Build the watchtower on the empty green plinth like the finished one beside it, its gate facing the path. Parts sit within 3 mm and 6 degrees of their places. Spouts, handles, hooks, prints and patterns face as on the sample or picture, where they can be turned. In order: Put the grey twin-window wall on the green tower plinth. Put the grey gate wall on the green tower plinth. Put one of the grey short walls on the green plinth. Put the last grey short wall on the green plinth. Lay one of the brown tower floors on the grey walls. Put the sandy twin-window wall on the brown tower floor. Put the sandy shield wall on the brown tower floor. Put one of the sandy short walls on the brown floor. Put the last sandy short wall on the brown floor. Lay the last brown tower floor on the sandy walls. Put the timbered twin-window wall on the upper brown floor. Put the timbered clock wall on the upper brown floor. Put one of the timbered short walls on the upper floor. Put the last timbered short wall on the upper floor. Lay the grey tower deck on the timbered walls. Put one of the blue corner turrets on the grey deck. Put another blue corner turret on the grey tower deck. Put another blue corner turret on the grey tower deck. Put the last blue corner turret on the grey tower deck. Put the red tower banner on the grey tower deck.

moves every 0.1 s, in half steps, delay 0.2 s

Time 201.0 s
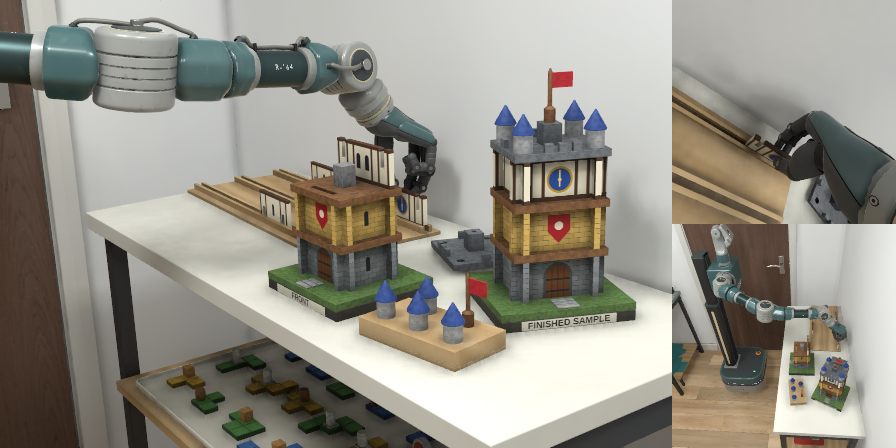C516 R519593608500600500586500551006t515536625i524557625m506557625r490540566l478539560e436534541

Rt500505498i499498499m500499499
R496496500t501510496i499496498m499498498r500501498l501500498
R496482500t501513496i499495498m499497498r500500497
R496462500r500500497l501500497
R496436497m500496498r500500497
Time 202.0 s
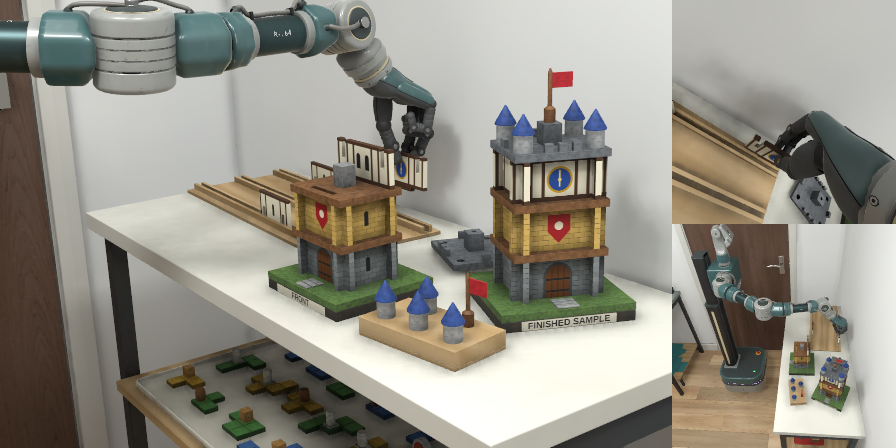C516 R519573606500600500586500551003t515538624i524555625m506556625r490540561l480539555e437525536

R493428417503498494500
R490448400505498493500i499495498r500501498l500501498
R485464391505498493500
R480470390505498493500
R470472393503498494500r499501499l500501499
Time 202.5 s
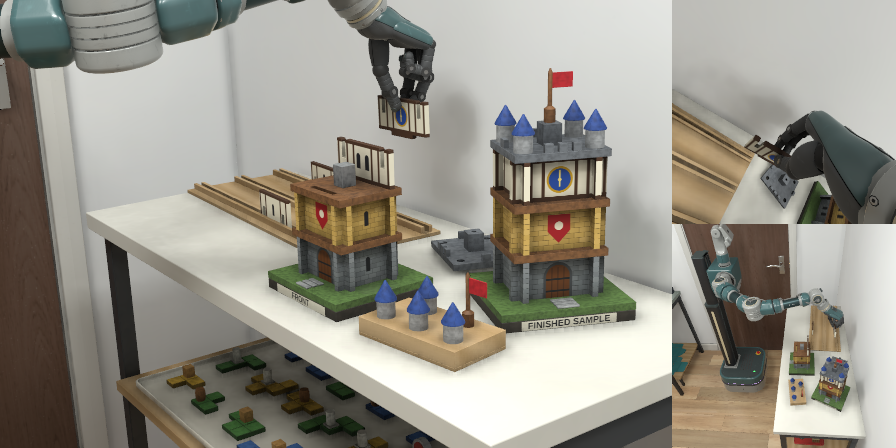C516 R518555586505600503585494552003t515538624i524555625m506556625r491540558l479540552e433520514

R460472399503498494500
R448470403503498494500
R438470406505498493500r500502499l500501500
R430474411505498493500
R424480417505498493500
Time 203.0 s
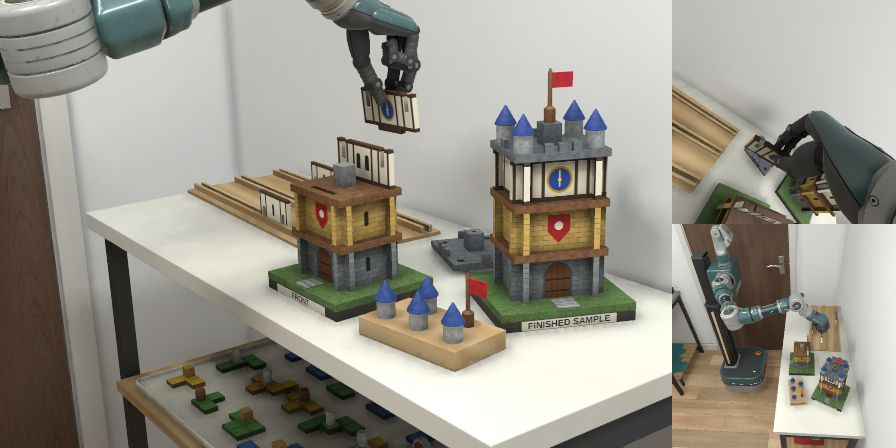C516 R509548559512599507584486553003t515538624i524555625m506556625r490541556l478541551e420521488

R424496426504498495500
R432516435503498496500
R449544453502498499500
R466564471
R483562486
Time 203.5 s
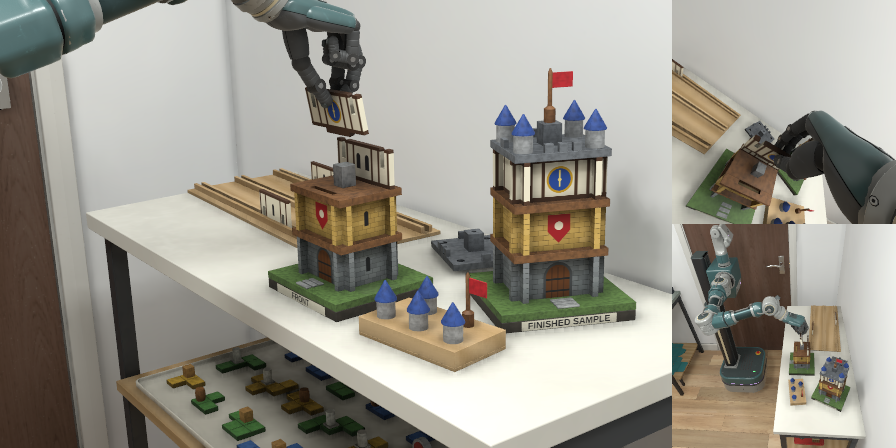C516 R492547540518598511582479553003t515538624i524555625m506556625r490543556l478542551e400522469

R493546495
R496522497
R496508500
hold
hold
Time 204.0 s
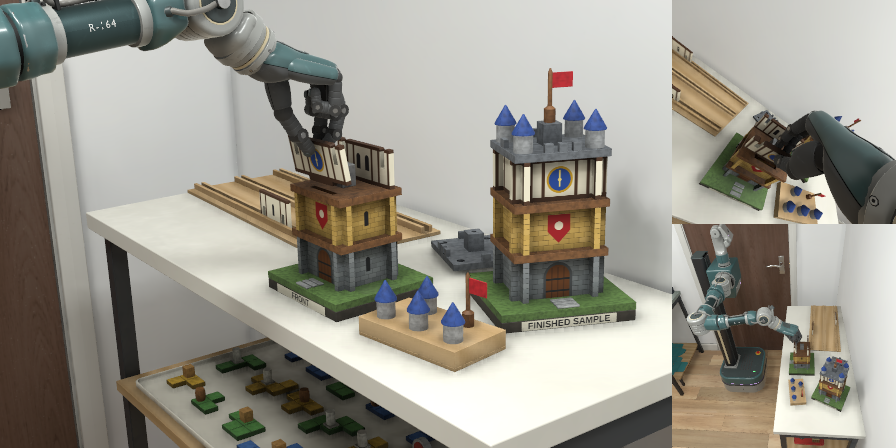C516 R489559537517598511582480554003t515538624i524555625m506556625r490543556l478542551e397522467

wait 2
R497502502503502496500
R497508502506504494500
R496510500
R495506498
R494504497
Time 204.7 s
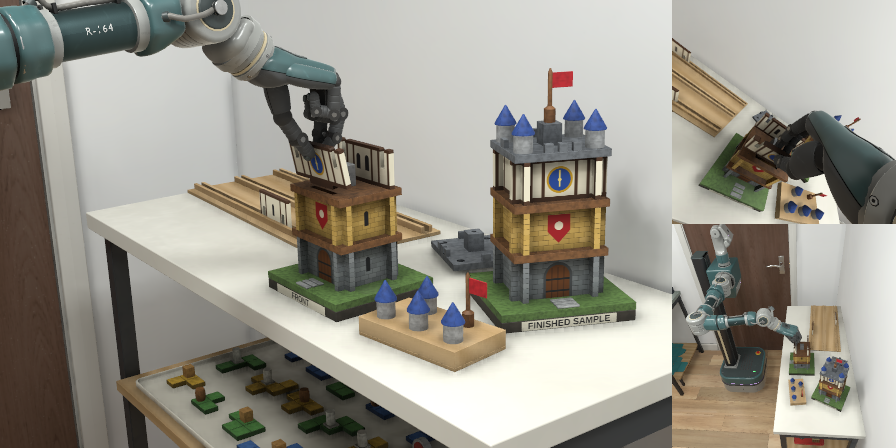C516 R489560537519597513582477552003t515538624i524555625m506556625r490543556l478542551e396522466

hold
R499500503494500510500
R507500508487500518500
R513504511484500525500
R513504511485500522500
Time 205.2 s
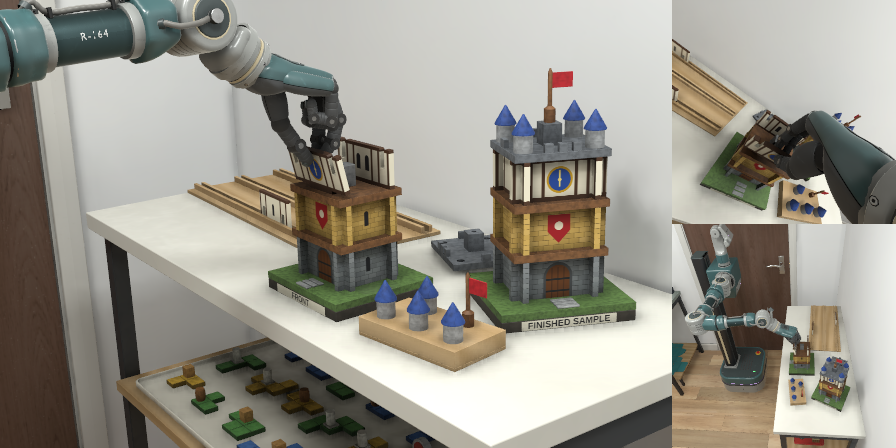C516 R489561537515598511583481552003t515538624i524555625m506556625r490543556l478542551e399522468

R507502508490500515500t502510497i499494498m500496498
hold
hold
hold
hold
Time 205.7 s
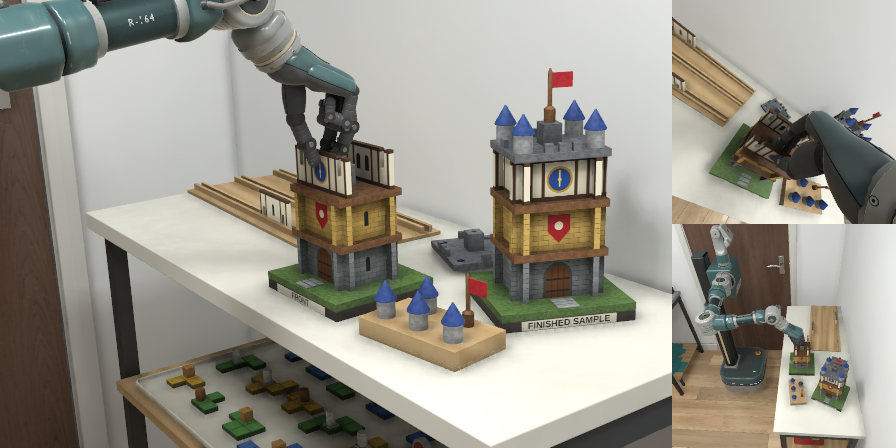C516 R491562538502600502585497553003t515538624i524555625m507556625r490543556l478542551e405523473

hold
hold
R497502502
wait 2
R498500501t502508498i499496499m500497499
Rt501503499i499499499m500499499
Rt500499500i500501500m500501500
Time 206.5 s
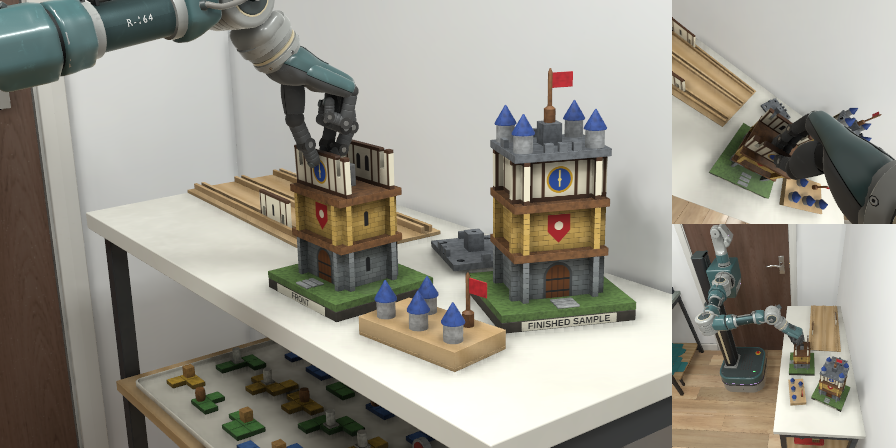C516 R491562538502600502585497553003t515538624i524555625m507556625r490543556l478542551e405523473

Rt500498500i500501500m500501500
R496498500t500498500i500502500m500502500
R496494500t500498500i500502500m500503500
R497480502t500495500i500506500m500506500r500499501l500499501
R497464502t500490500i500510500m500510500r500499502l500500503
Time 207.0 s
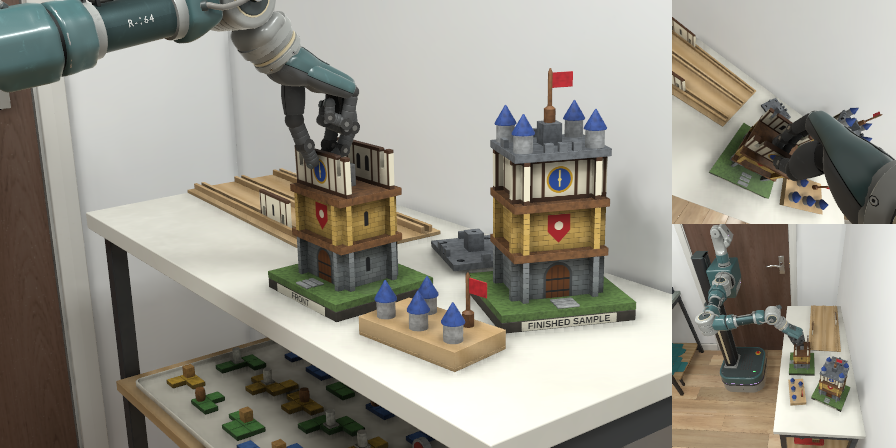C516 R491562538502600502585497553008t515535624i524558625m507559625r490543556l478542551e405523473

R493454508m500508501r500498506l500499504
R485454518r500499504l501497504
R470472537l501498505
R458494556r500498503
R446520571498502501500r500498503
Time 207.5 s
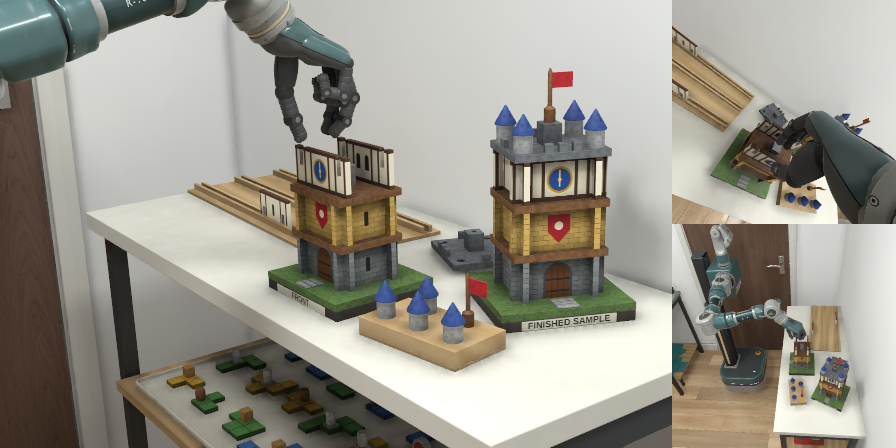C516 R488553542502600503585497553027t515526624i524568625m507568625r490541561l478539556e406522474

R442532581r500499503l500500502
R442538585r500500502e519498517
R448540587498500501500
R454542590r500501501
R460544593r500501501
